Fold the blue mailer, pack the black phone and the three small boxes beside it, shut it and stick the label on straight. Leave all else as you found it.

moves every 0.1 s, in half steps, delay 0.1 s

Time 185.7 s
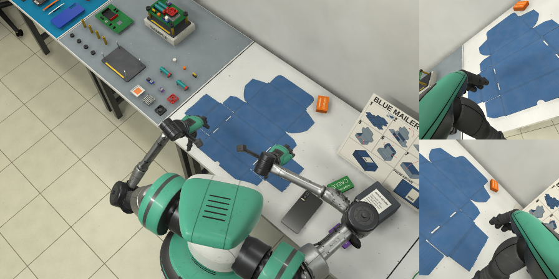C561 R533882433500600500557500582096t515488623i521606624m504606625r487607622l472604602e589840363 L462885464499600499443499418096t515512623i521394624m504394625r487393622l472396602e396892409

hold
B500502499
B499507498
B497514496
B495522494
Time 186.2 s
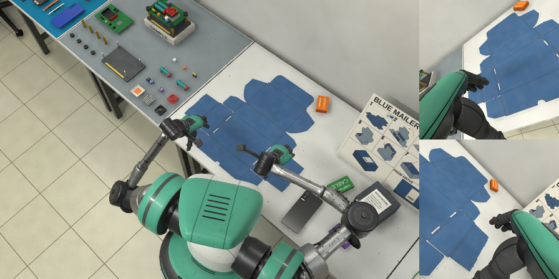C561 R532882433500600500557500582096t515488623i521606624m504606625r487607622l472604602e588840363 L461885465499600500442499418096t515512623i521394624m504394625r487393622l472396602e395892410

B494529492
B494535490
B493540489
B492546487
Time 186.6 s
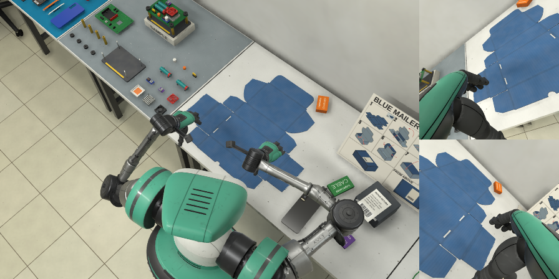C561 R523882437500600500559499580096t515488623i521606624m504606625r487607622l472604602e578840365 L453885470499600500440499420096t515512623i521394624m504394625r487393622l472396602e386892416

B491550486
B490553485
L497500501 B490556485
B490557484
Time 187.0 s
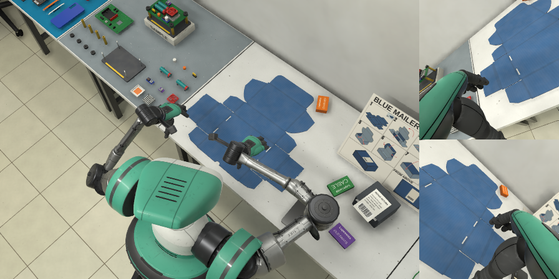C561 R508882443500600500562500578096t515488623i521606624m504606625r487607622l472604602e561840369 L439885480499600500437499422096t515512623i521394624m504394625r487393622l472396602e371892428

B490557484
B490556484
B490555484
B491551485
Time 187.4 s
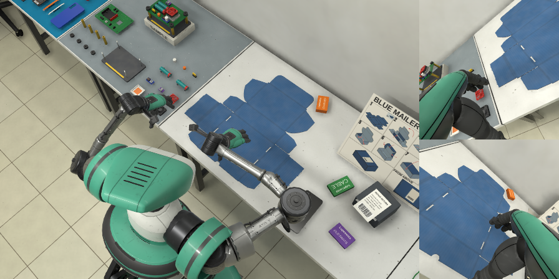C561 R491882452500600500566500575096t515488623i521606624m504606625r487607622l472604602e541840376 L424885492499600500434499425096t515512623i521394624m504394625r487393622l472396602e354892442

B491547487
B492543488
B493538489
B494531491
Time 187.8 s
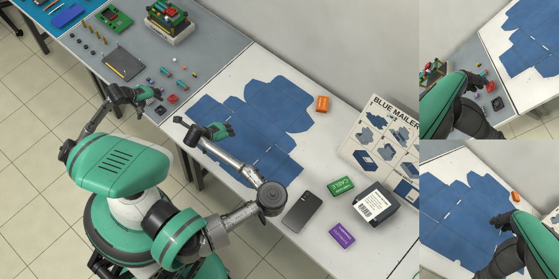C561 R478882459500600500569500573096t515488623i521606624m504606625r487607622l472604602e525840381 L413886501499600500431499428096t515512623i521394624m504394625r487393622l472396602e340892455

B495524494
B497517496
B499509497
hold
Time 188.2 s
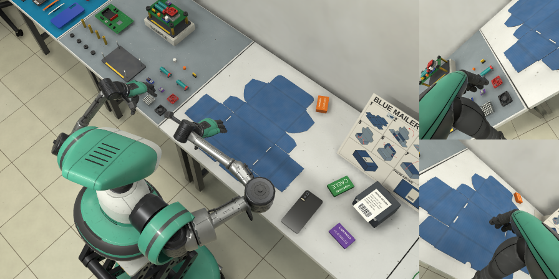C561 R472882463501600500570499572096t515488623i521606624m504606625r487607622l472604602e516840385 L407886506499600500430499429096t515512623i521394624m504394625r487393622l472396602e333892462

hold
hold
R498498499
hold
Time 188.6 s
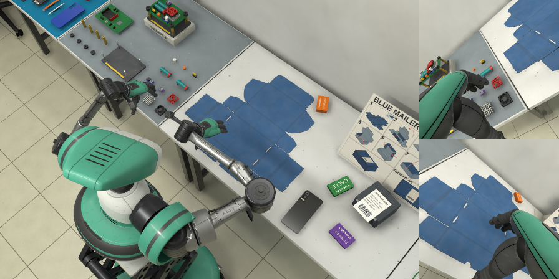C561 R472882463500600500570500571096t515488623i521606624m504606625r487607622l472604602e515840385 L407885506499600500430499429096t515512623i521394624m504394625r487393622l472396602e333892463

hold
hold
hold
R498500499
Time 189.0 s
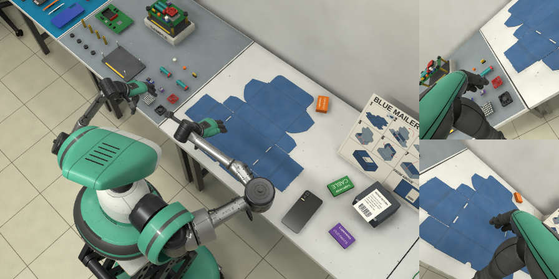C561 R472882463500600500570500571096t515488623i521606624m504606625r487607622l472604602e515840385 L407885506499600500430499429096t515512623i521394624m504394625r487393622l472396602e333892463

R494502499500500504500
R487508499498500511500
R478514498496502521500
R464520497496502530500e503516495
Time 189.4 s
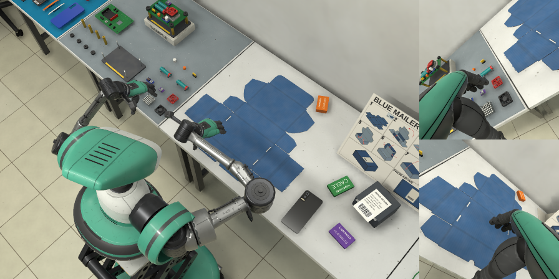C561 R470883463496600499570504571096t515488623i521606624m504606625r487607622l472604602e515840385 L407885506499600500430499429096t515512623i521394624m504394625r487393622l472396602e333892463

R454522495495504539500e501518494
R442522495494506548500e502524492
R431518493492508559500e502532489
R423512492490510566500e500538488
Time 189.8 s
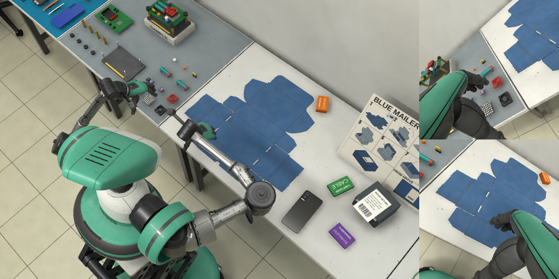C561 R459887461467594495568527568096t515488623i521606624m504606625r487607622l472604602e516844384 L407885506499600500430499429096t515512623i521394624m504394625r487393622l472396602e333892463

R417498494489514575500e499540486
R412484495486520583500e499544483
R414468499482526590500e498548480
R421446506480530598500e495550478
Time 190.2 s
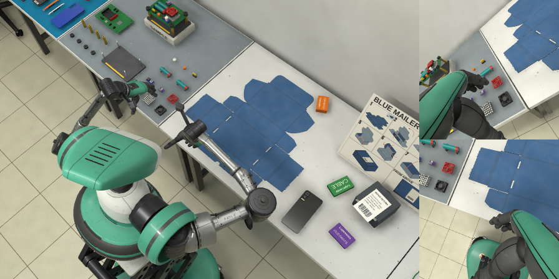C561 R440885460424564494550565557096t515488623i521606624m504606625r487607622l472604602e516852381 L407886506499600500430499429096t515512623i521394624m504394625r487393622l472396602e333892463

R437428515477536603500e495554474
R459412524471540609500e492556471
R489402538465544615500e489558468
R523398550460550619500e487556464
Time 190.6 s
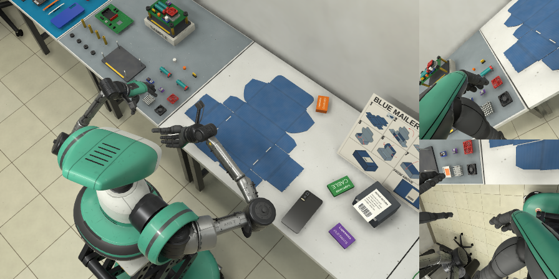C561 R427868464401499511502594534096t515488623i521606624m504606625r487607622l472604602e514863377 L407885506499600500430499429096t515512623i521394624m504394625r487393622l472396602e333892463

R561404561454552620500e485556463
R597414571451554622500e484550464
R628428579447556625500e486542470
R653456580444556625500e486536473
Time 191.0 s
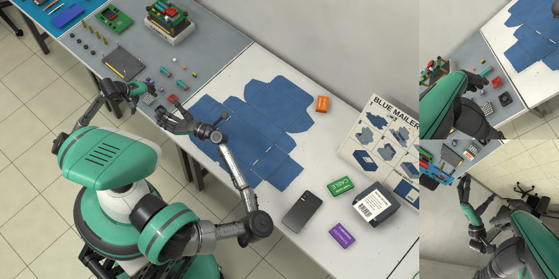C561 R442847478441440554437576515096t515488623i521606624m504606625r487607622l472604602e512873370 L407885506499600500430499429096t515512623i521394624m504394625r487393622l472396602e333892463

R670492574440554625500e485534474
R679534563437552626500e485532474
R678574546436550627500e485530474
R675606528433552623500
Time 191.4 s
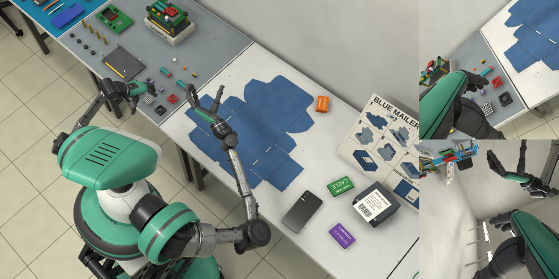C561 R478847495518455587404511526096t515488623i521606624m504606625r487607622l472604602e510878365 L407885506499600500430499429096t515512623i521394624m504394625r487393622l472396602e333892463

R669612508437552614500
R664598486443556601500e513484482
R652580467449558591500e521468485
R641564450456560583500e525460487
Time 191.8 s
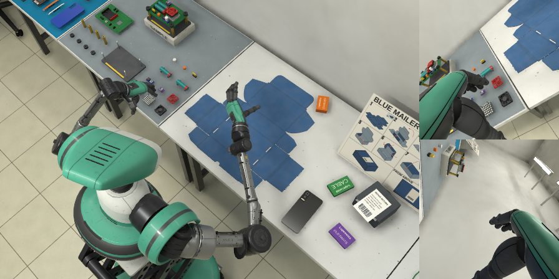C561 R513871496559524577431465563096t515488623i521606624m504606625r487607622l472604602e510880361 L407885506499600500430499429096t515512623i521394624m504394625r487393622l472396602e333892463

R620556438461560579500e522462488
R603550427467560573500e522464488
R583540422471560567500e520466487
R566532419474558561500e517468487
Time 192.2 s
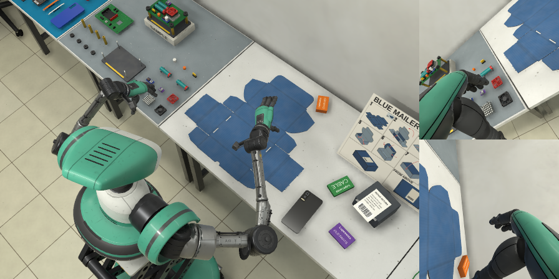C561 R537884482556573540484462591096t515488623i521606624m504606625r487607622l472604602e515872358 L407886506499600500430499429096t515512623i521394624m504394625r487393622l472396602e333892462

R551522421476554554500e513470490
R539516425480550548500e511472490
R529512431481546542500e510476492
R521508435484542537500e510478492
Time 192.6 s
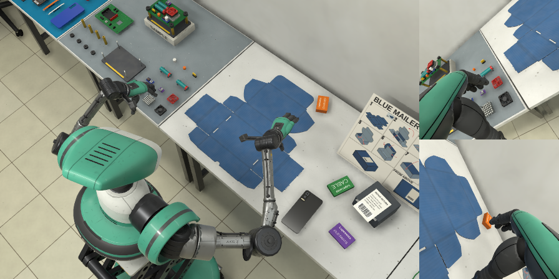C561 R546890466533594509530480593096t515488623i521606624m504606625r487607622l472604602e518866356 L407885506499600500430499429096t515512623i521394624m504394625r487393622l472396602e333892463

R515504446487536529500e507482493
R509500454488528523500e506484494
R506498464491522518500e505486496
R502498473492516514500
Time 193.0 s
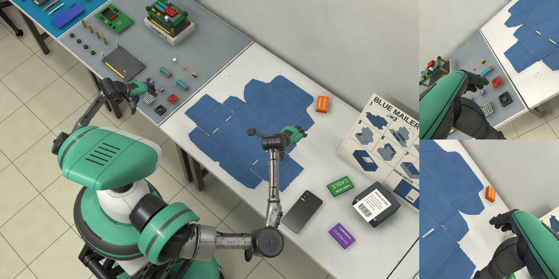C561 R549891455514599495553496584096t515488623i521606624m504606625r487607622l472604602e519862354 L407885506499600500430499429096t515512623i521394624m504394625r487393622l472396602e333892463

R501498484495510509500
hold
R501500498500502500500
hold
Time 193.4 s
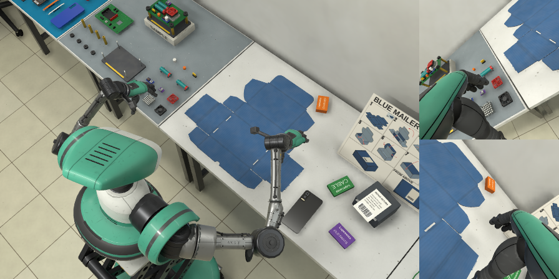C561 R549891452509599492559502581096t515488623i521606624m504606625r487607622l472604602e520861353 L407885506499600500430499429096t515512623i521394624m504394625r487393622l472396602e333892463

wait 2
Lt509495502i500496498m500499500
Lt540471500i501488494m500489498r500496499l500499500
Lt559440485i504472483m500473493r498485494l497496497
Lt549415465i505464474m500465486r497476489l493489491
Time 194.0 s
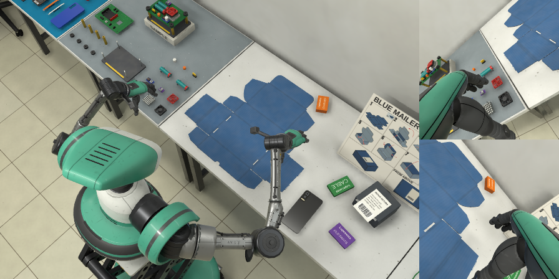C561 R549891452509599492559502581096t515488623i521606624m504606625r487607622l472604602e520861353 L407885506499600500430499429095t539498625i521390622m504388625r487391621l472396602e333892463

Lt508411452i505470476m500470483r496473484l490483485
Lt483438463i503486486r497482487l491486487
Lt483472483m501491492r498491492l494490489
Lt488492498i500502502m501499500r499496496l497496496
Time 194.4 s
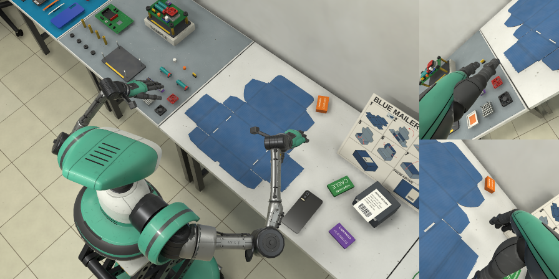C561 R549891452509599492559501581096t515488623i521606624m504606625r487607622l472604602e520861353 L407885506499600500430499429032t565402577i527357598m504353608r483362605l463383592e333892463

Lt494504507i501511510m500534518r500513509l499500500
Lt488511514i502518516m500589509r503560518l503531515
Lt482518516i502528520m501604465r507597489l513572505
Lt478517511m501571442r507584448l516579470
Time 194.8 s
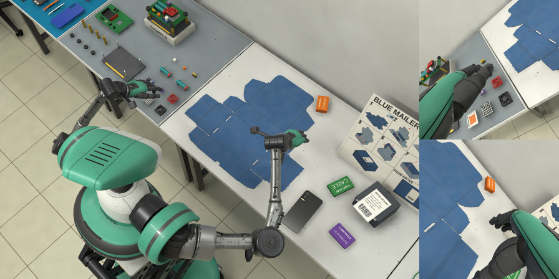C561 R549891452509599492559501581096t515488623i521606624m504606625r487607622l472604602e519861353 L407885506499600500430499429000t553406587i528370610m504413625r484397621l463397601e333892463

Lt483511505i500514507m501525453r505543440l511551452
Lt491503499i500506502r501507463l505514460
Lt498503500m500500493l503499484
Rt500501500i500499500m500499500r500499500l500499500 Lt500503501m500499495r500500496l501498494
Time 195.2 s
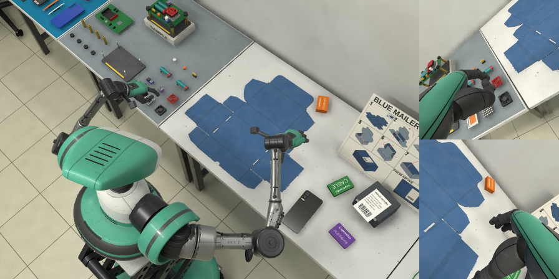C561 R549891452509599492559501581096t515488623i521606624m504606625r487607622l472604602e519861353 L407885506499600500430499429000t533419593i529389621m505461569r490462561l477464558e333892463

R502506501496500502500t500506501i500494501m500493500r500493500l500495503 L524510507502502501500t500503502m500499496l501499498
R502516504495500504500t500511501i500489501m500488500r500488500l500492504 L558526517502504501500
R505526508491500506500t500515501i500486501m500488500r500488500 L583538525502504504500
R507528507491502506500t500513500i500488500m500488500r500488500l501493503 L589540527503504502500
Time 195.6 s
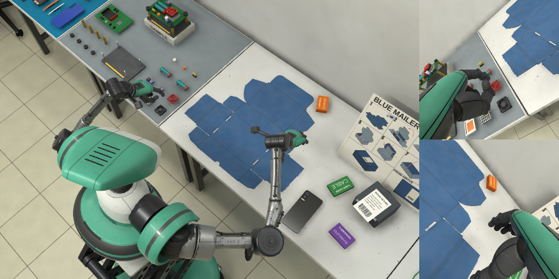C561 R549893452507599489559504581086t515496624i521597625m504598625r488598622l472598605e519861355 L414889508498600500429499430000t533422595i529390621m505460564r490463559l478462554e334891466

R506526509491502506500t500512500i500489500m500488500r500488500l501494503 L589538527505506503500
R506526506491502506500t500511500i500489500m500488500r500488500l500490503 L590538525504506500500e561502535
R505526508491500506500t500507500i500495500m500495500r500495500l500490502 L590538525504506500500e568510528
R506526506492500505500t500505500i500495500m500495500r500495500l500495501 L590540525504506500500e573512519
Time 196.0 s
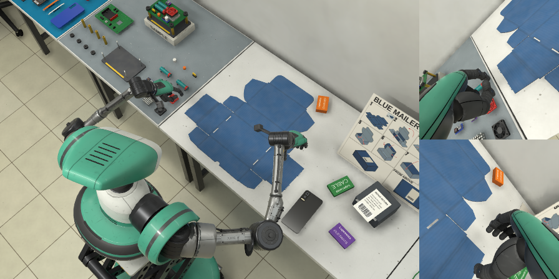C561 R550899453502598483560513579057t515511624i521582626m504583625r488583622l473588610e519862359 L432897514495600502426498433000t533422595i529390621m505460564r490463559l478462554e343888476

R505526508492502505500t500504500i500498500m500499500l500497499 L589540527503504502500
R506526506491502506500t500499500i500499500r500499500l499501498 L589538527504504500500
R506528509491502506500t500502500i500498500m500499500r500499500l499502498 L590538525504506500500
R507526507491500506500t500499500i500499500l499501499 L590538525506506501500
